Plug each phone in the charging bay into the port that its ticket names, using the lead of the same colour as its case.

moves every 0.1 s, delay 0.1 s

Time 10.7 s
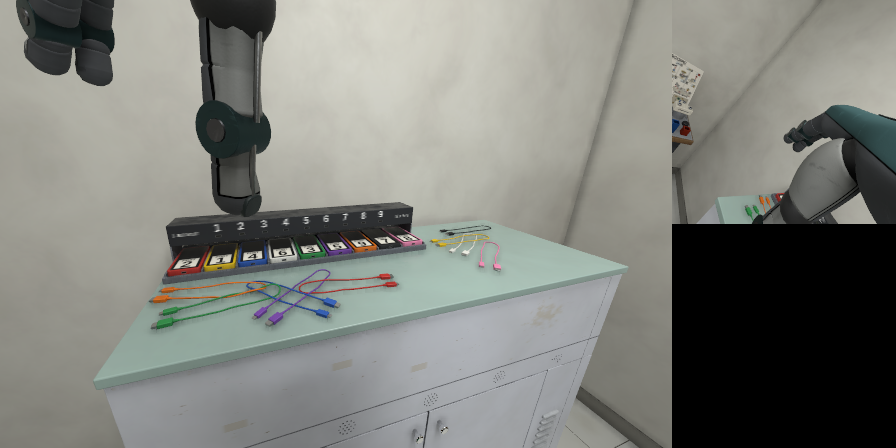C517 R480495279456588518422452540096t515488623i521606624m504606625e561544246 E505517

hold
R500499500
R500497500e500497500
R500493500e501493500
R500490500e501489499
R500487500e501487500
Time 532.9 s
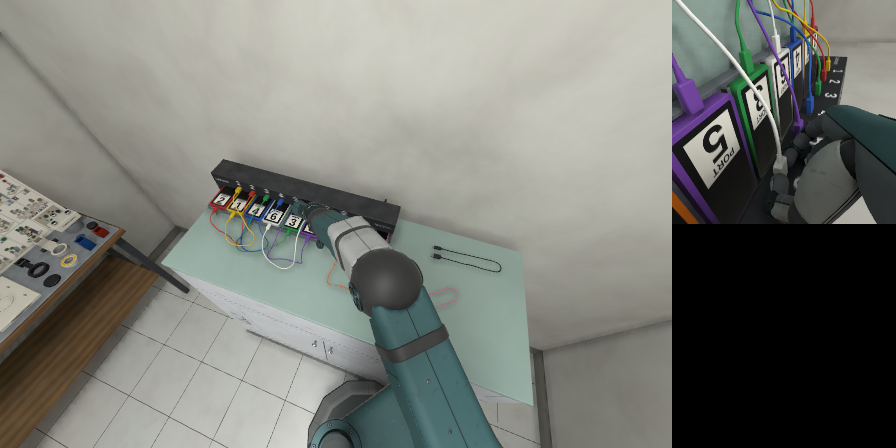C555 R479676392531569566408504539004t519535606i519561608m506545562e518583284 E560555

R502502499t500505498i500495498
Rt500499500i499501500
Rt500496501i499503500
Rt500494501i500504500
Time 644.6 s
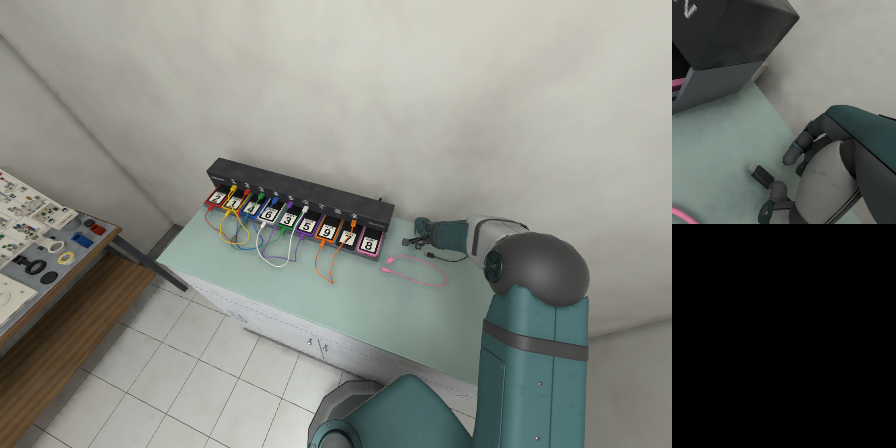C555 R572693368504600499512500599012t517528606i517566608m506544574e560572283 E560555

R499512500
R500509500t501505500i501495500
R500504500
hold
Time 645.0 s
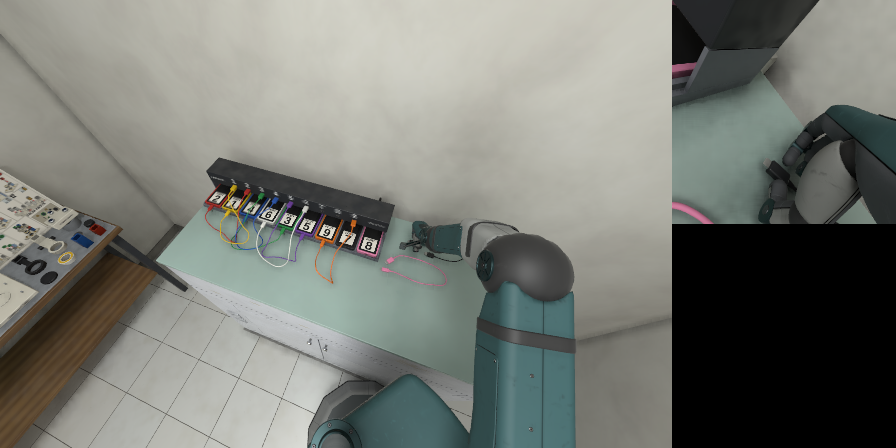C555 R571696368503600500512500599006t518531606i518562607m506544574e560575285 E560555

R500502499t500499500i500499500
Rt500502499i500497499m500500498
Rt500505497i501494497m500500497
R500502499500502501500t500507497i501492497m500500497
R501501499501511507500i501495498m500500497
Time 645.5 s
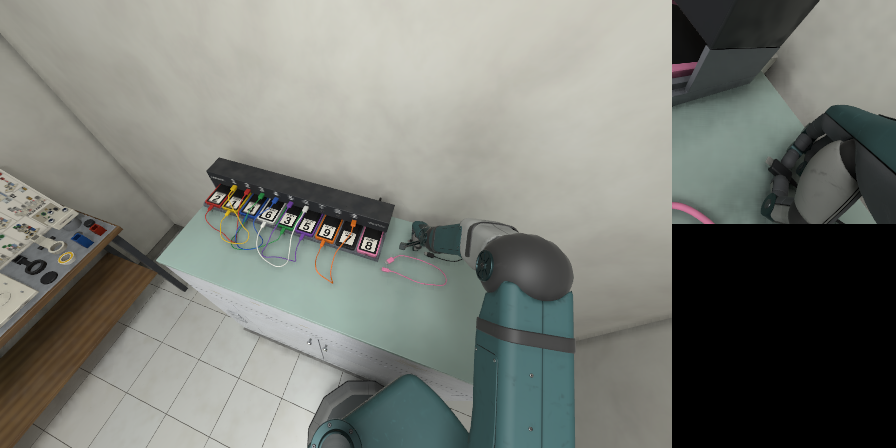C555 R571696368503600500513500599002t518534605i519559606m506544572e560575285 E560555

R501501498503520514500t501504499i501495499m500500497
R501501498505525517500i501496499m500500497
R501502498507525518500t500502499i500497499m500500497
R501502498509524517500t500501500i500498500m500500497
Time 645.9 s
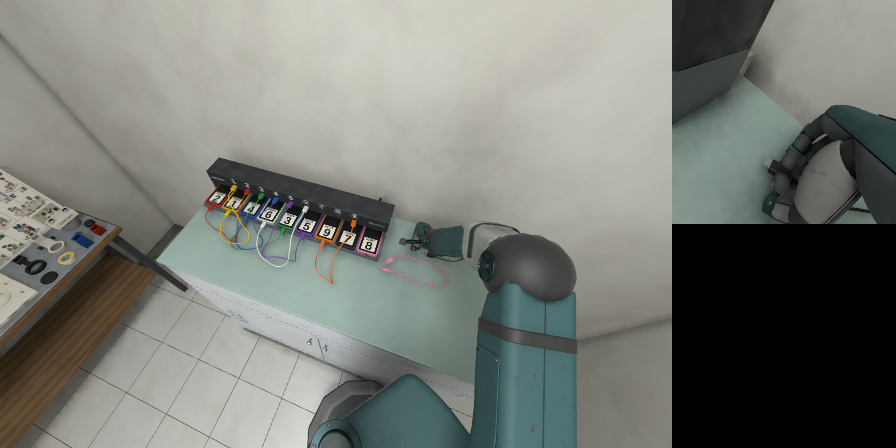C555 R571696368484598507540500592001t518535605i519559607m506544568e561574285 E560555

R501502498510522516500t500499500i500499500m500500497
R501502498511520516500m500501499
R501502498512518515500t500499501m500500502
R501503499513516514500t500499501i499500500m500500503
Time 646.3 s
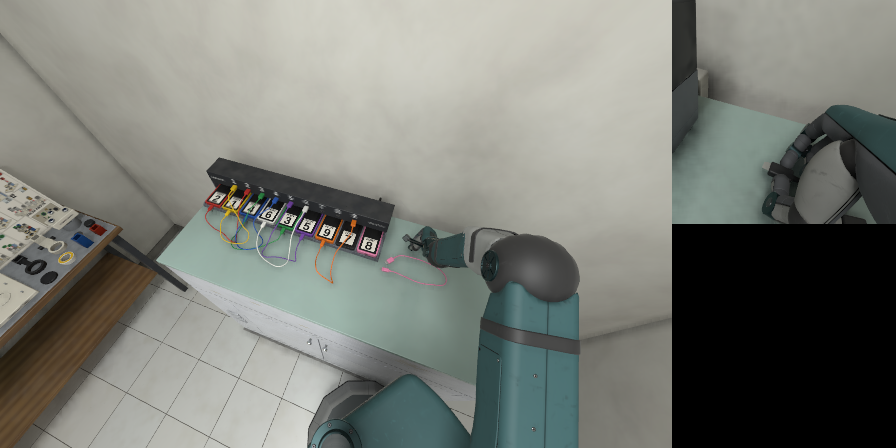C555 R570696368467590530566500575003t518534605i519559607m506544565e562575285 E560555

R500503499513514513500m500500504
R500503499514513513500t500499501m500500503
R500503499514511512500t500499501m500500503
R500503499509506507500
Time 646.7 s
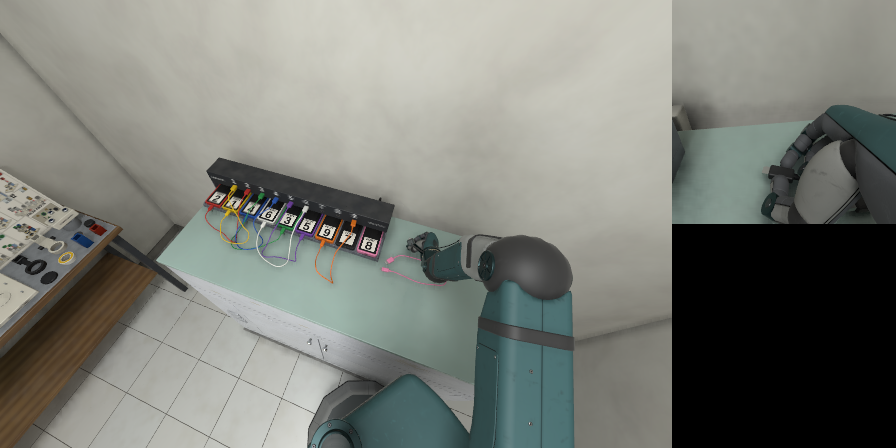C555 R570696369460574553580500560003t518533606i518559607m506544570e563579287 E560555

Rm500500502
R500502499501501501500
hold
hold
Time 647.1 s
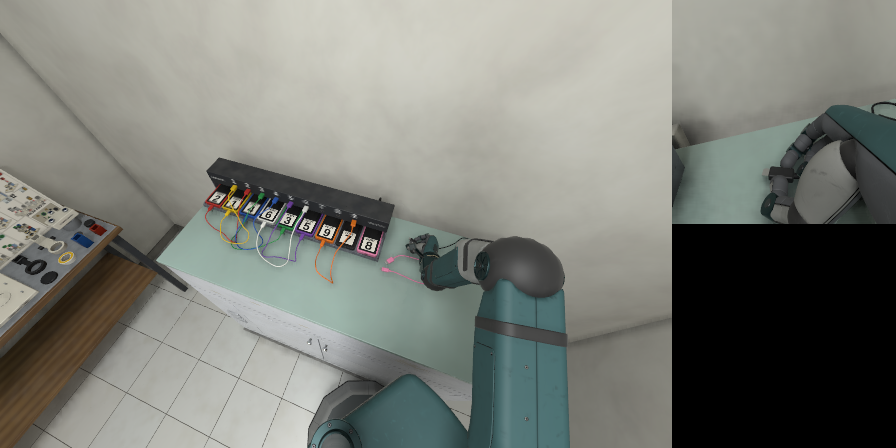C555 R570696369459569559582500557003t518533606i518559607m506543571e563580287 E560555

Rm500500501
R500503500t499502500i500498500
Rt500508497i501493497m500500499
Rt501515492i503486492m500500498
Rt502520488i504482488m500500497
R499502499m500500497
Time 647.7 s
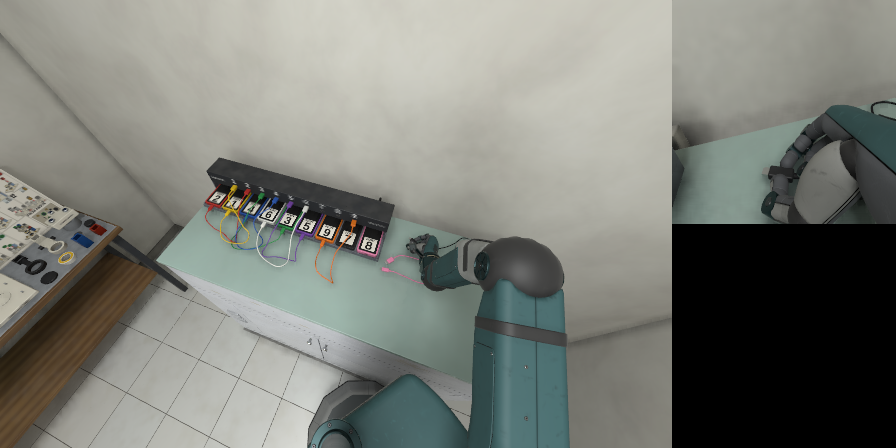C555 R570696369459569559582500557002t519534606i518558607m506543570e563580287 E560555

R499497499t502520488i504482489m500500497
R500492500m500500497
R500484501t501520487m500500497
R500480500
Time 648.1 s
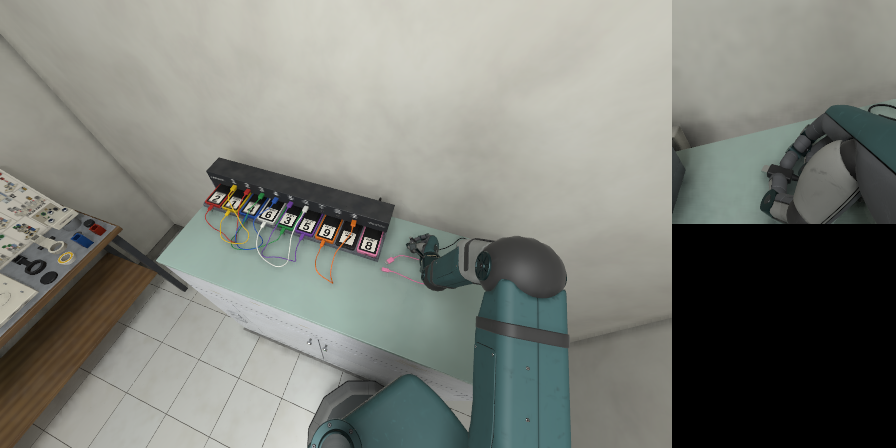C555 R570694369459569559582500557001t520535607i518557607m506543566e563577286 E560555

R500479499i504482488m500501498
R500481500
R500488500
Rm500501499
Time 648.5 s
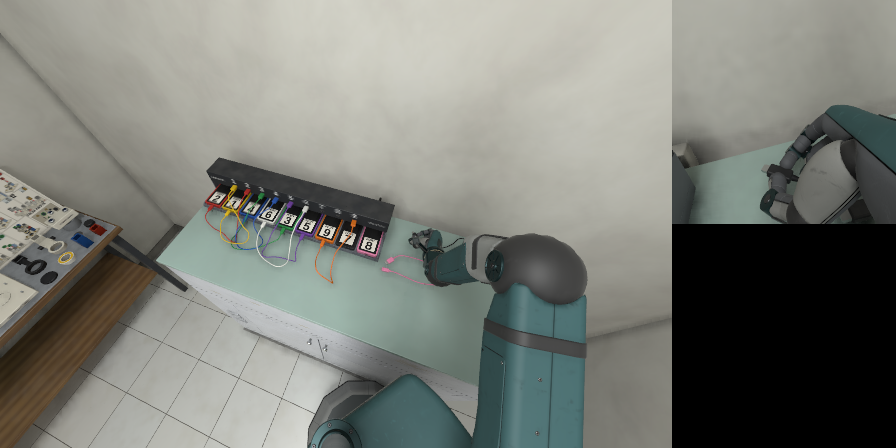C555 R570685369459569559582500557001t520535607i518557607m506544564e562571283 E560555

hold
hold
R505488496504503502500
R510475492509506504500
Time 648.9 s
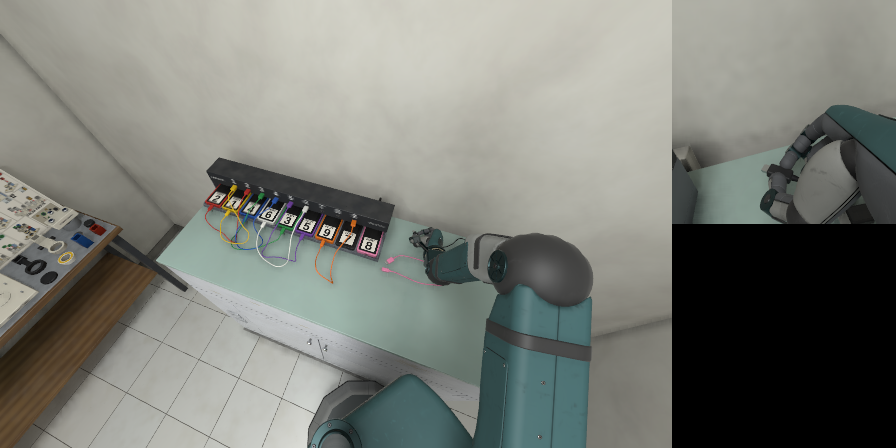C555 R570685369459569560582500557002t520535607i518557607m506545563e562570282 E560555

R515464487514508507500
R518458485517510509500
R520455484519510510500
R519455485520509509500
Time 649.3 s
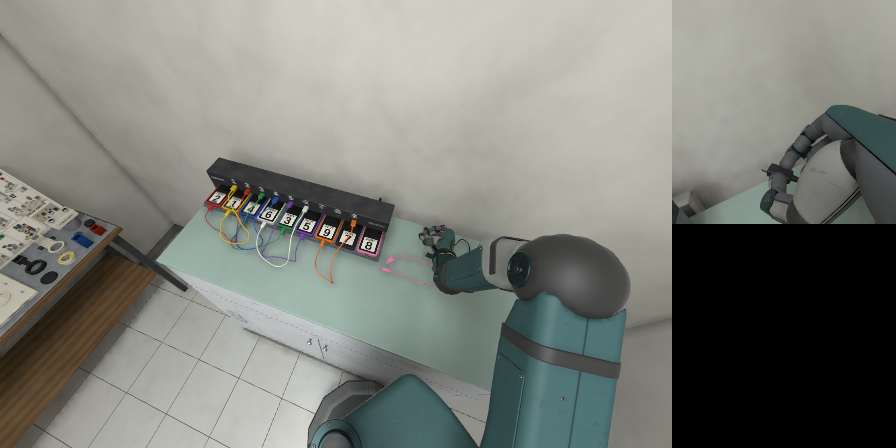C555 R577668364461550577589498546002t520535607i518557607m506545563e565562276 E560555

R520454485520508509500
R519454485520508510500
R518453486520506510500
R515452488520505508500
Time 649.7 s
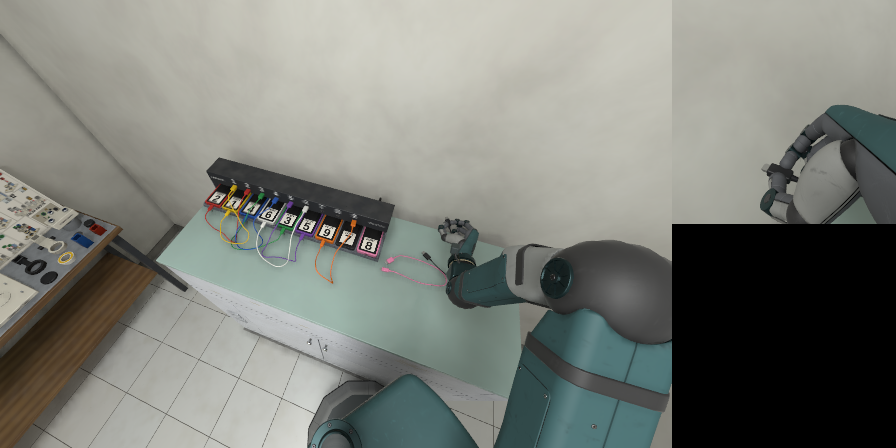C555 R585647358467521592594499534002t520535607i518557607m506545563e567556270 E560555

R512450492519503507500
R509448494519502507500
R507447495519501506500
R506448496518500506500
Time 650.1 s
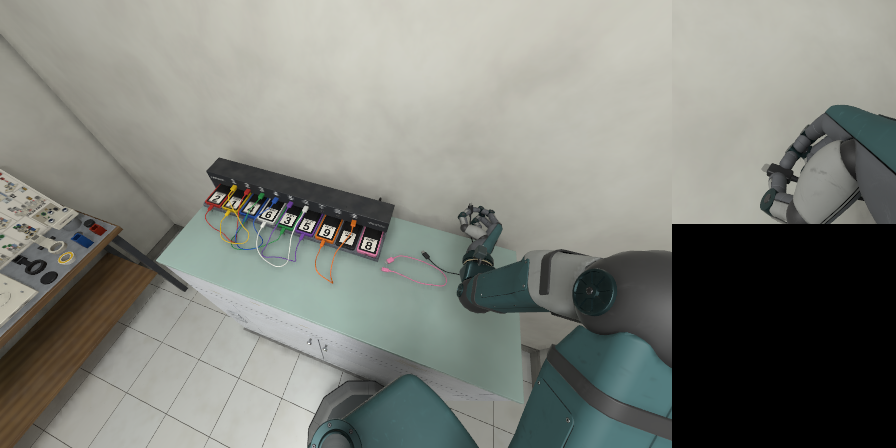C555 R590625355470492595595500530002t520535607i518557607m506545563e566550264 E560555

R506451497517499506500
R505454497516499505500
R504461497512499503500
R503468498509499503500
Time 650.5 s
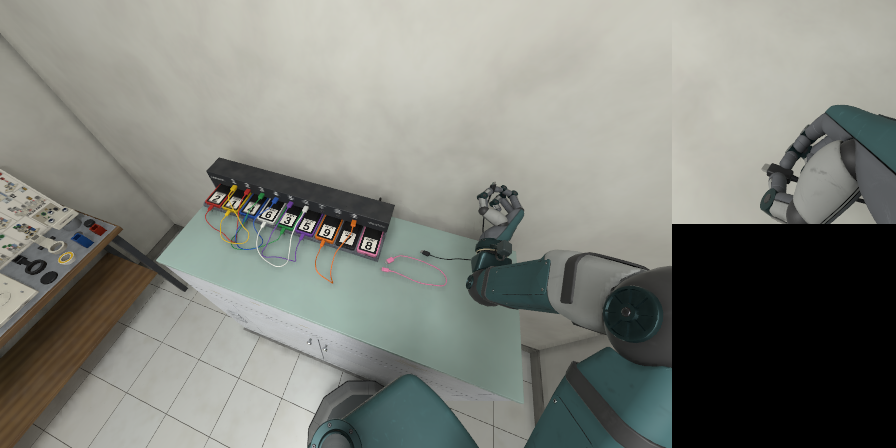C555 R592603353470468590595500532002t520535607i518557607m506545563e565545258 E560555

R502472499507499502500
R501475499505499502500
R501477500504499501500
R500479500504499501500
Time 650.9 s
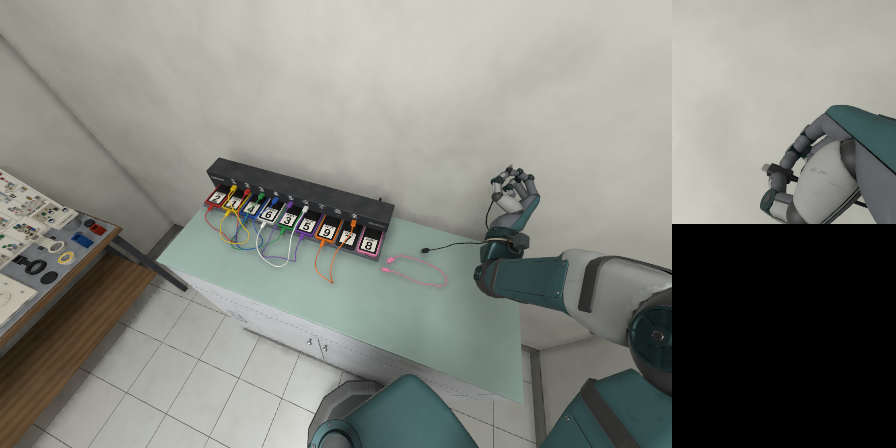C555 R592592353470459586594500533002t520535607i518557607m506545563e563542253 E560555

R500480500504499501500
R500479500503499501500
R500479500503499501500
R498479499503499501500
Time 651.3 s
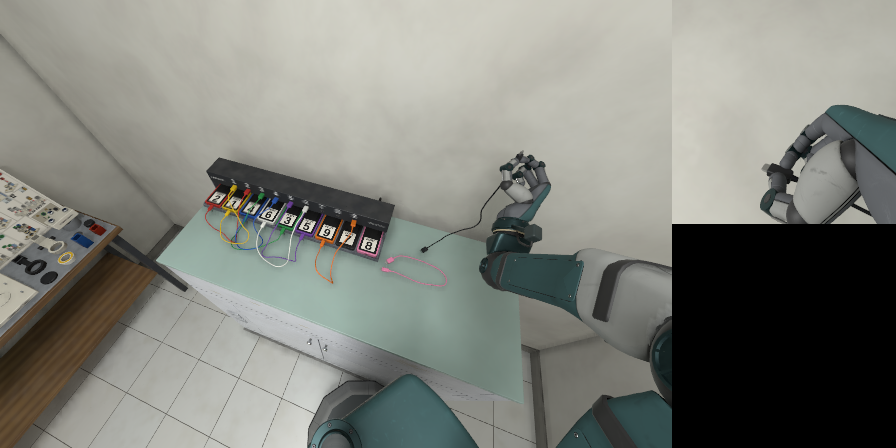C555 R592582353469454583594500535002t520535607i518557607m506545563e562539249 E560555

R489479496503497501500
R478479492503495501500
R465479488503493501500
R457479486503491501500
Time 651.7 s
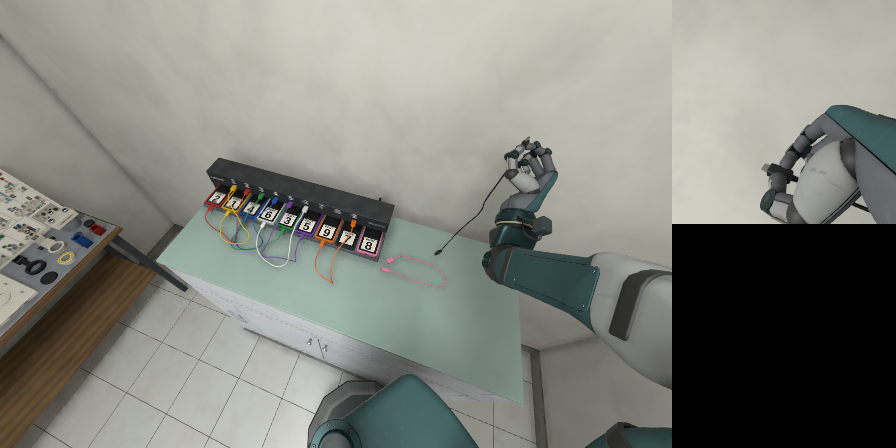C555 R586573351466450580592500539002t520535607i518557607m506545563e557535242 E560555

R453483486502491501500
R453488486502490501500
R452494486501490501500
R451498486500490500500
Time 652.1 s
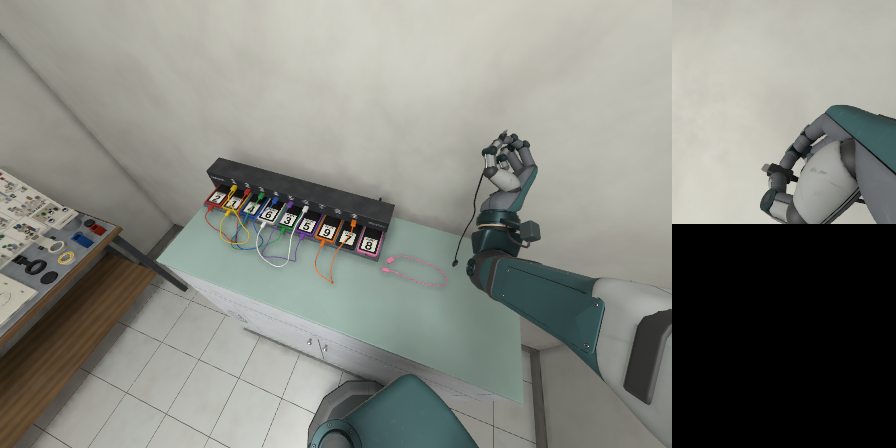C555 R567567344457447573586500551002t520535607i518557607m506545563e552532233 E560555

R451500485500490499500
R452500486501490499500
R460500489501491500500
R470500492500493500500
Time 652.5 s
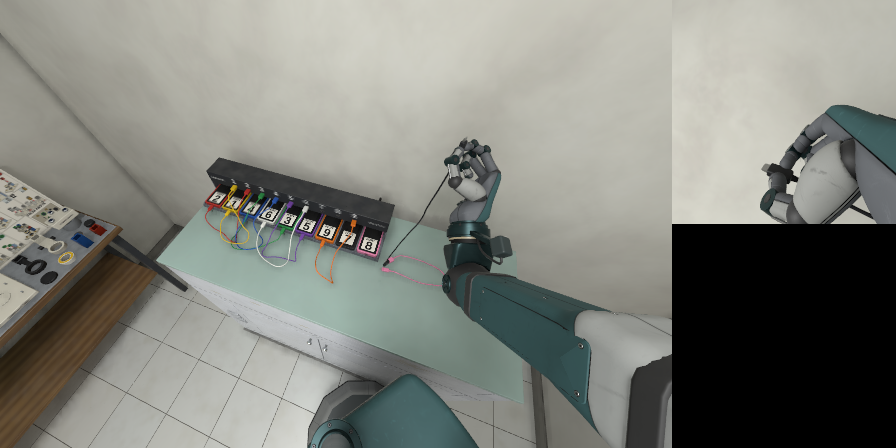C555 R547567338447447566578500563002t520535607i518557607m506545563e548530228 E560555

R483501495
R493500498
R497500500
hold
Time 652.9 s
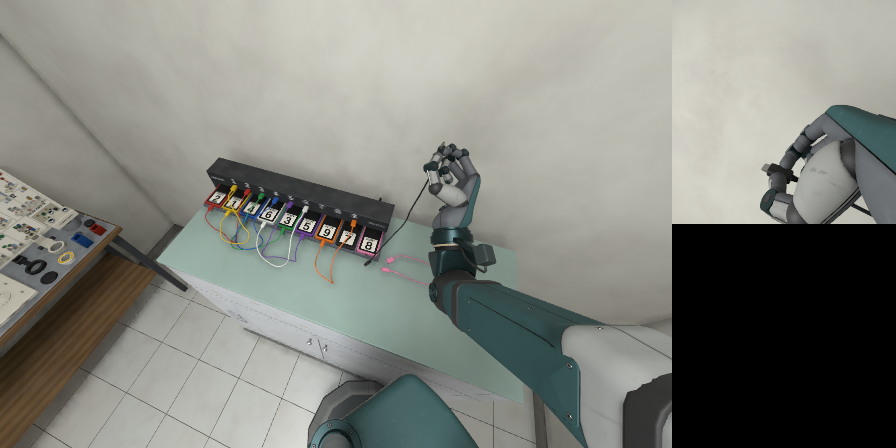C555 R542567336444447564575500566002t520535607i518557607m506545563e548530227 E560555

hold
R500500500500500500500
hold
B499500496
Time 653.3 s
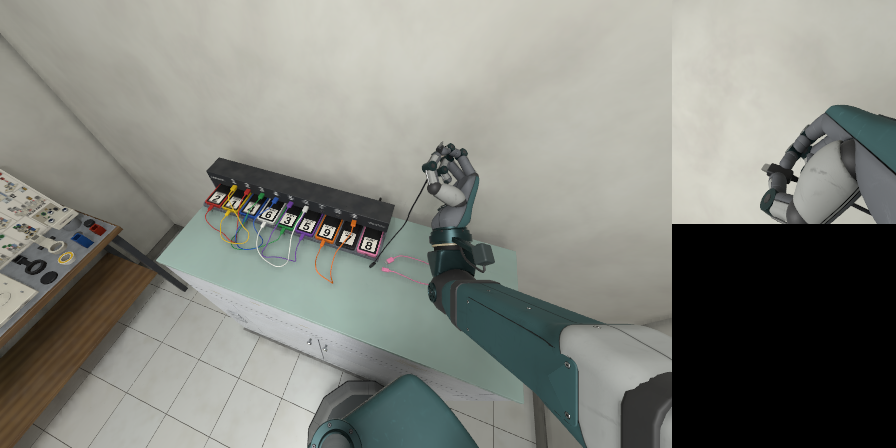C555 R541567336444447564575500566002t520535607i518557607m506545563e548530228 E560555

B498500488
B495500476
R501499499 B493500465
B491500455
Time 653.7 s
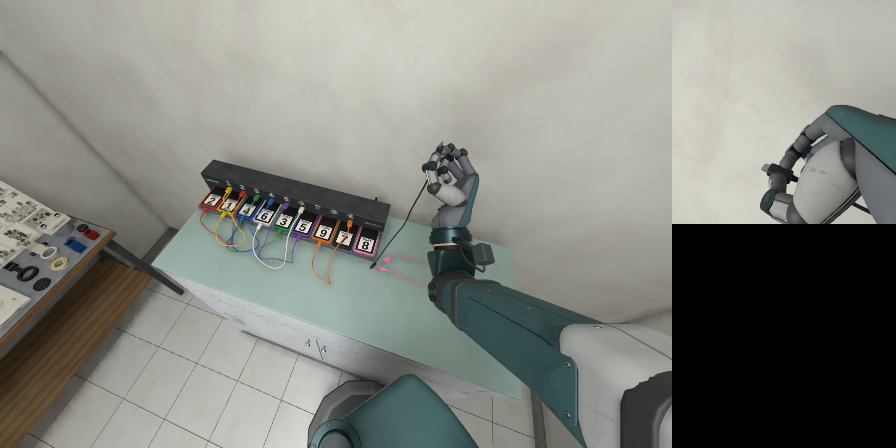C555 R541567336444447564575500566002t520535607i518557607m506545563e547530227 E560555

B490501446
R501500500 B488501437
B486501431
B485501426
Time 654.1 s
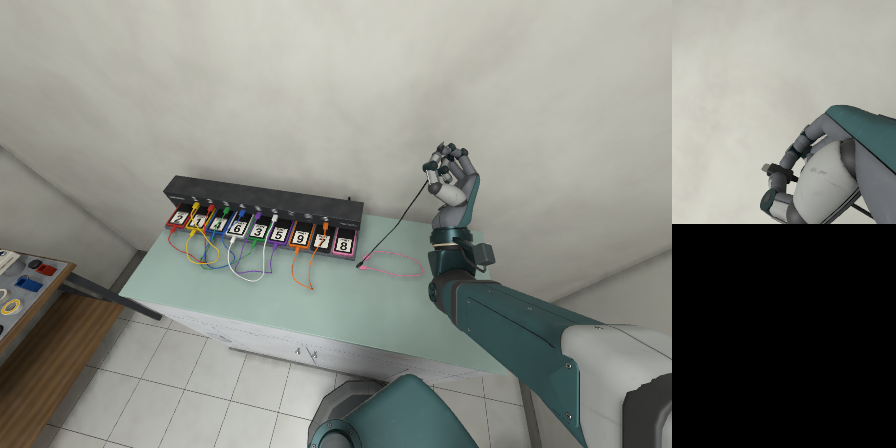C555 R542567336444447564575500566002t520535607i518557607m506545563e547530226 E560555

B485501423
R501500500 B484501420
B484501419
R500500499500500500500 B484501419
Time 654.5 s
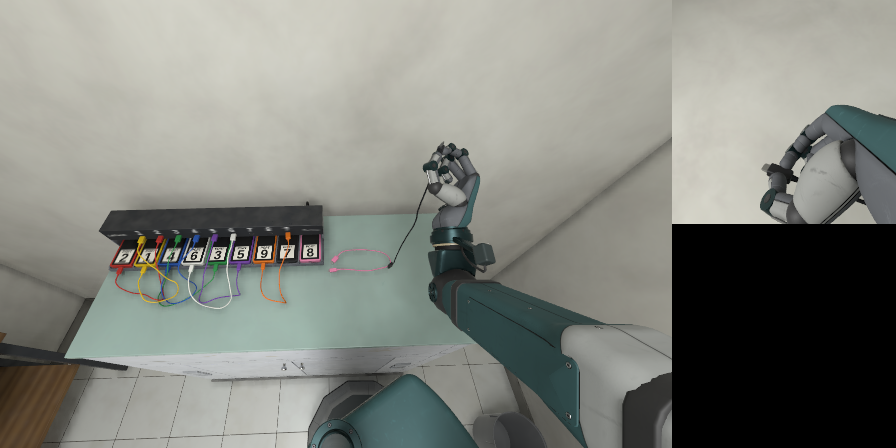C555 R542567336444447564575500566002t520535607i518557607m506545563e548530226 E560555

B484501420
B485501424
B486501430
B488501437
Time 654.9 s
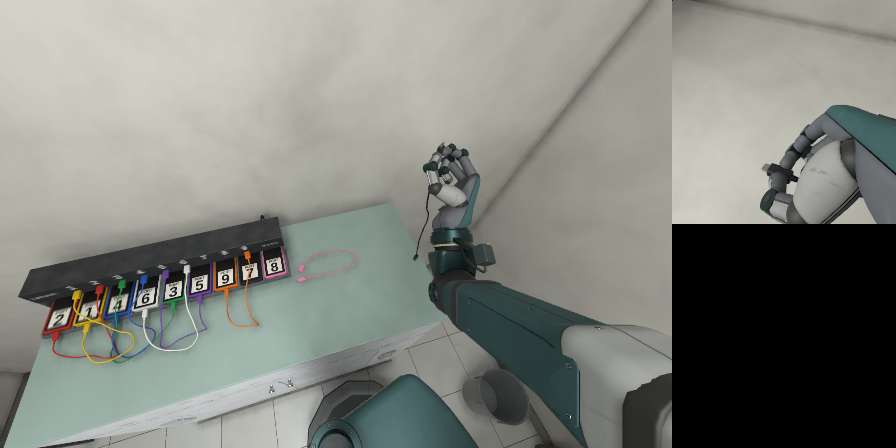C555 R542567336444447564575500566002t520535607i518557607m506545563e548530227 E560555

B489501444
B491501453
B492501463
R499500501 B495500474
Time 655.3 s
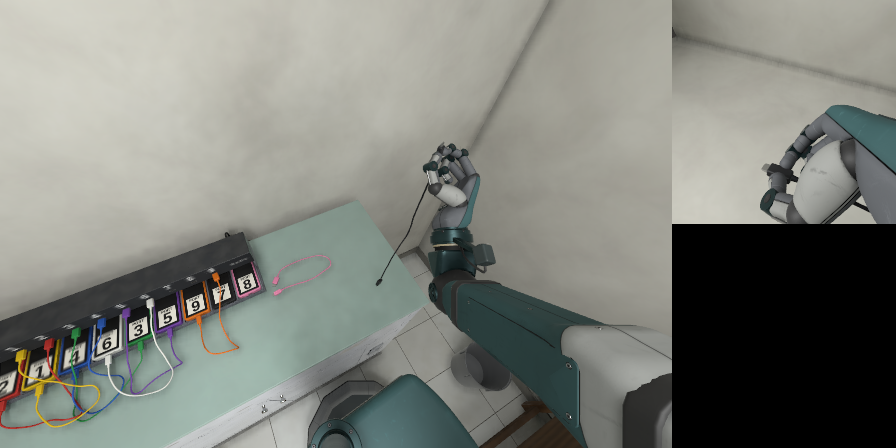C555 R542567336444447564575500566002t520535607i518557607m506545563e548530227 E560555

B497500484
B498500494
R500500500 B496500499
B492500501
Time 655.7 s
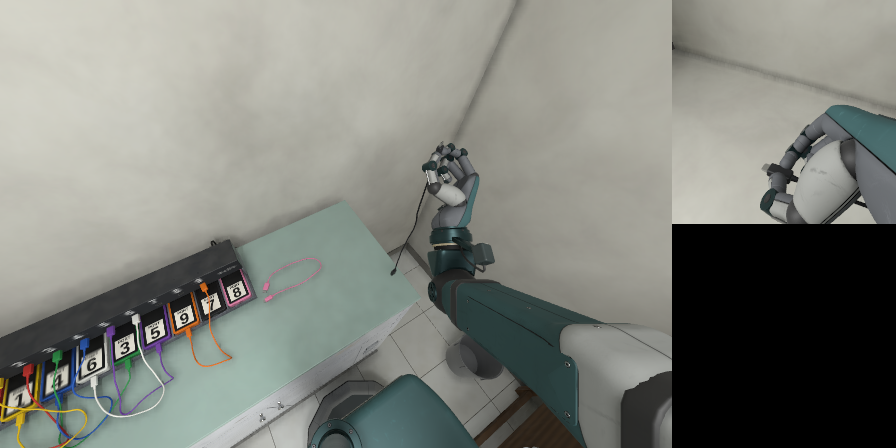C555 R541567336444447564575500566002t520535607i518557607m506545563e547530227 E560555

B486500501
B480500501
B474500500
B469500500
